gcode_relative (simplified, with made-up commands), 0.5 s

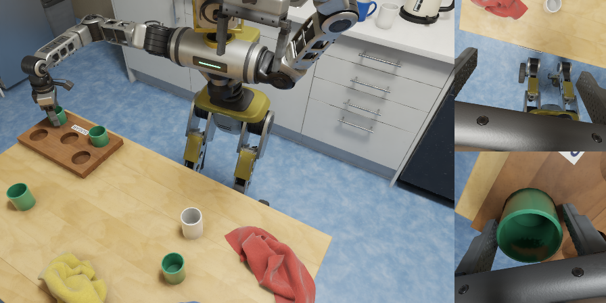R 312 -529 854, 0 -1 -100, 76 65 -1, 70. L 383 220 1323, 21 -2 -98, -9 -100 0, 110. Base. Camera 960 422 1691, -64 -27 -72, -40 92 1

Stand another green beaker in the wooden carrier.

T1 G91 G1 X-0.4 Y0.8 Z12.0 A0.0 B0.0 C0.0 S87.6
